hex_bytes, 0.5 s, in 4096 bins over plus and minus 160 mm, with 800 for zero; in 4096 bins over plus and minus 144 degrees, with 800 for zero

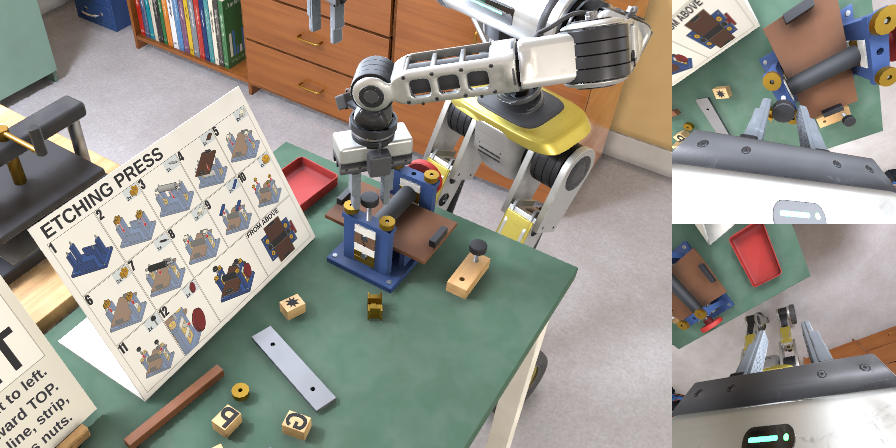R -17 639 1202, 1 100 0, -65 1 76, 48. L 55 761 884, 0 100 0, 97 0 25, 37. Base. Camera 1761, 0 68 73, 100 0 0

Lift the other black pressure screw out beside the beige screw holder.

8008008008008008009008097FC8027FE800B91AA6800800800
